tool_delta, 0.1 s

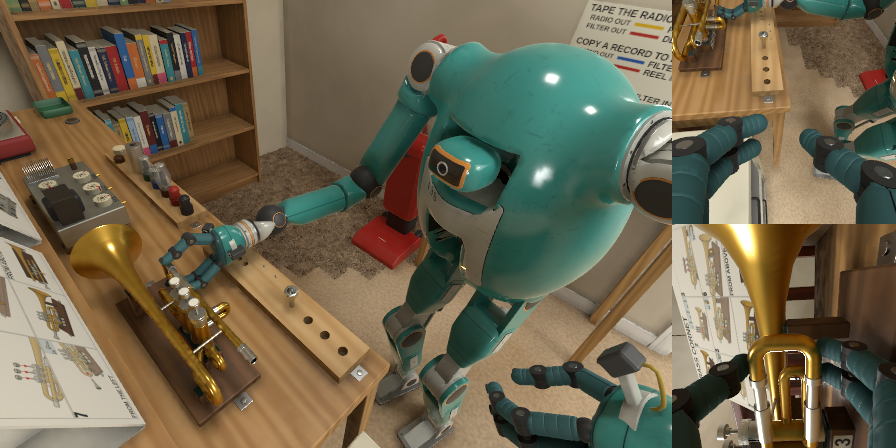R -277 513 466, -69 -1 -72, 0 100 -1, 50, tips 0 -33 145, 12 33 146, -12 35 146. L 219 380 192, -46 64 62, 79 -1 61, 28, tips 0 21 146, 12 -21 147, -12 -26 147. Base. Camera 1397, 4 63 77, 100 -6 0

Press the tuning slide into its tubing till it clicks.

R490500500500500500485t500524493i500481496m500479496 L500500500500500500499t500500500i500500500m500500500 B500500500
